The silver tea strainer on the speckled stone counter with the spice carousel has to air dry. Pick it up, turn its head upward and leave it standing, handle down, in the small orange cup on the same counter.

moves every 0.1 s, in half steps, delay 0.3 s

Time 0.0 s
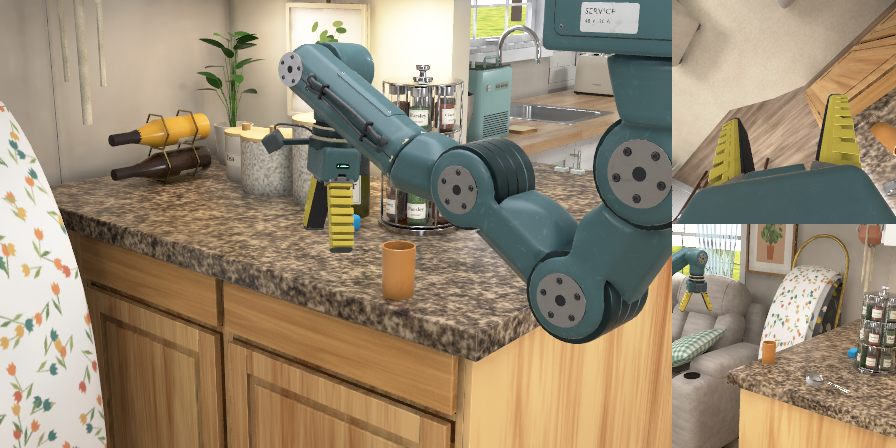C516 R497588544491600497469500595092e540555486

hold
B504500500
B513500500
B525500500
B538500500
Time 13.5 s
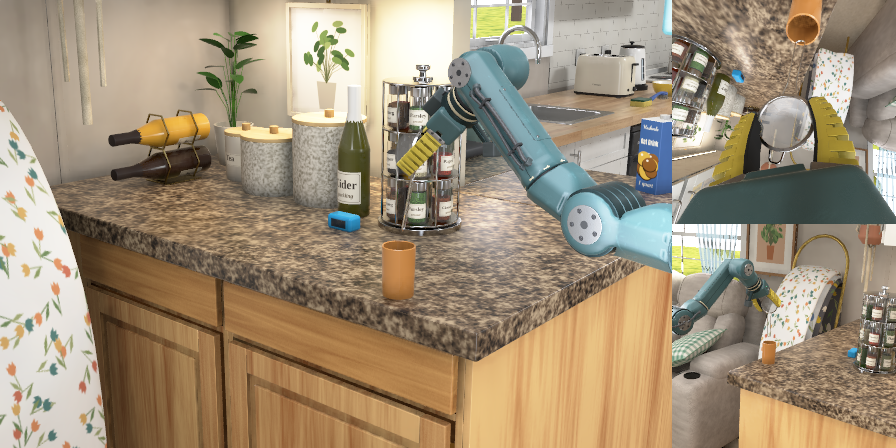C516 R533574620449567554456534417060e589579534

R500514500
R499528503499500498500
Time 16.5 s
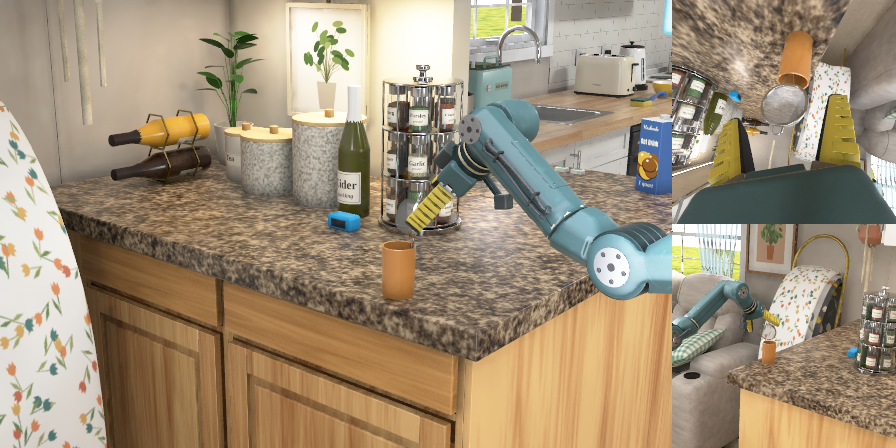C516 R541590612451569553457534416092e597590525

R521456478
R513470485
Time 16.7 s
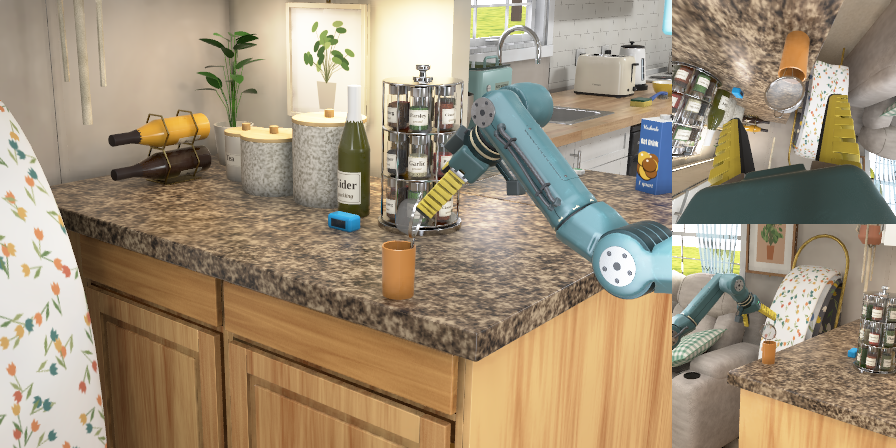C516 R543585610451569553457534416092e598589524

hold
hold
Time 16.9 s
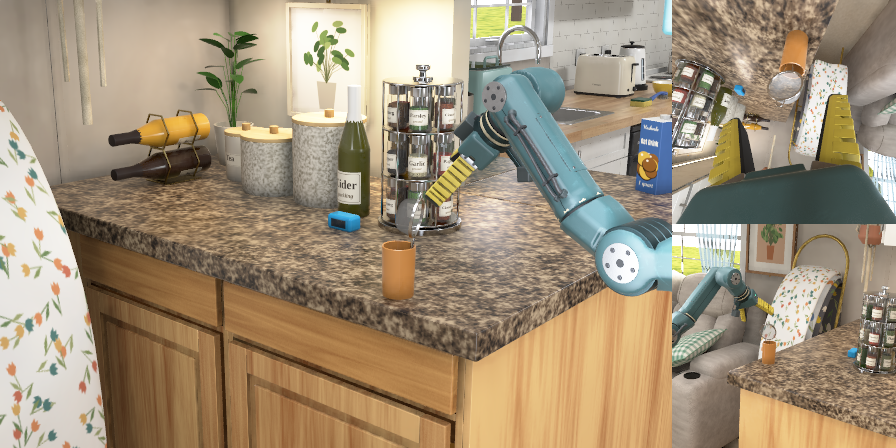C516 R546579607451569553457534416092e598588524

hold
hold
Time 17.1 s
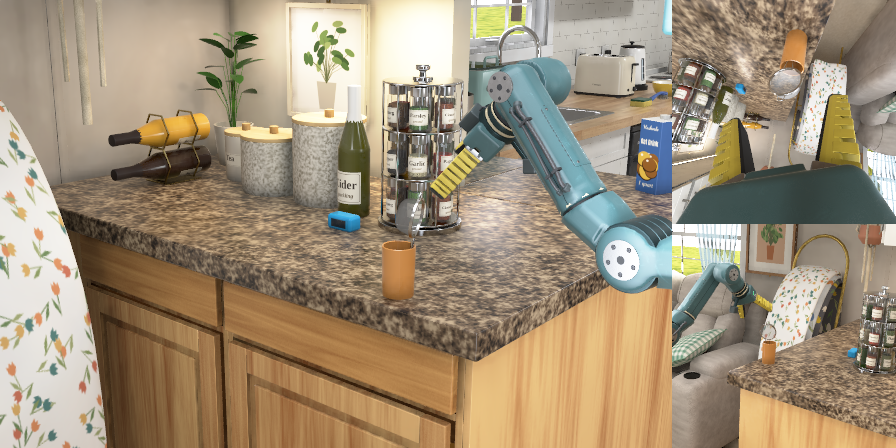C516 R546579606451569553457534416092e598587524

hold
hold
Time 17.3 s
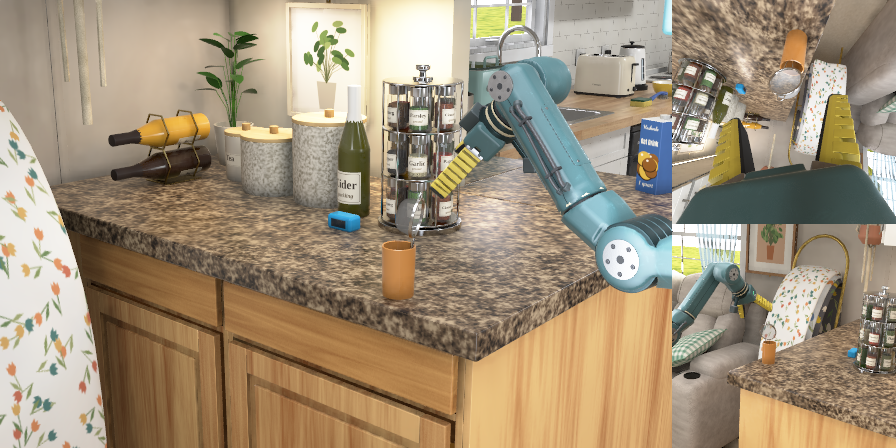C516 R546579606451569553457534416092e598587524

hold
hold
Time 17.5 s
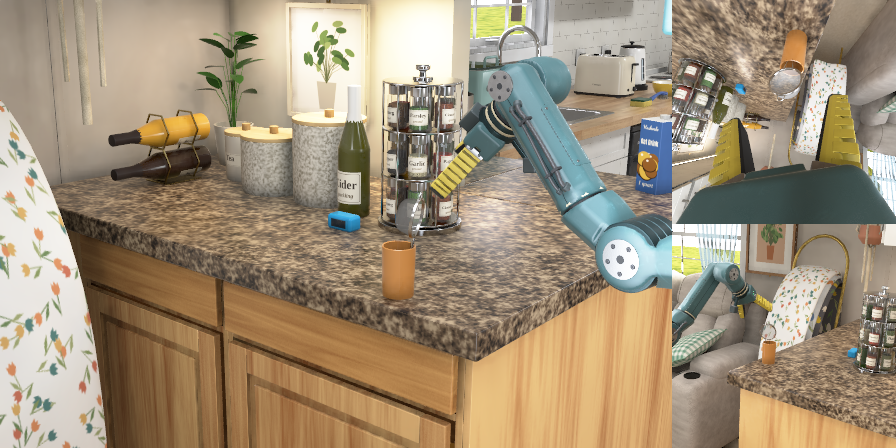C516 R546579606451570553457534416092e598587524

hold
hold
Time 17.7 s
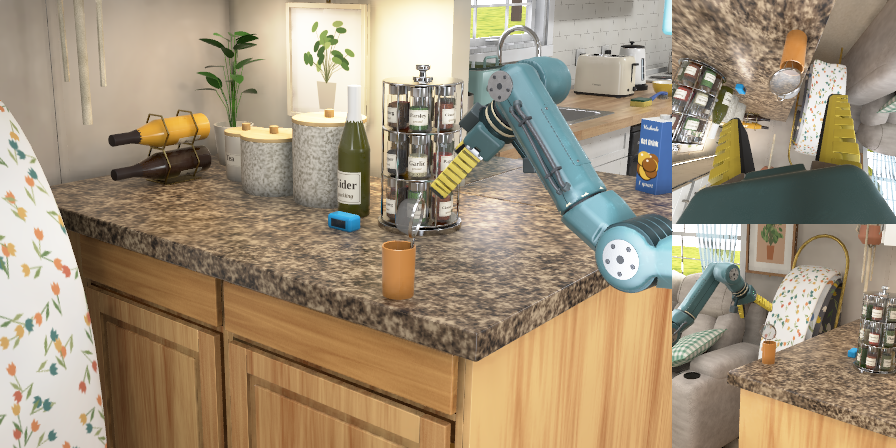C516 R546579606451570553457534416092e598587524

hold
hold
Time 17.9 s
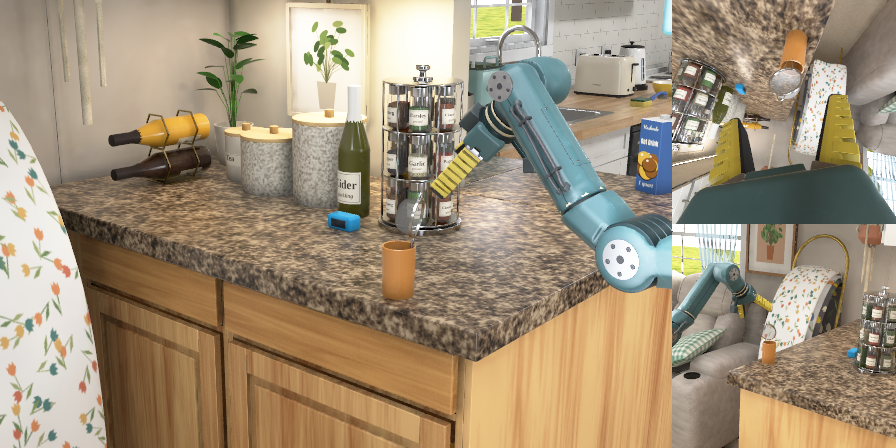C516 R546579606451570553457534416092e598587524

done
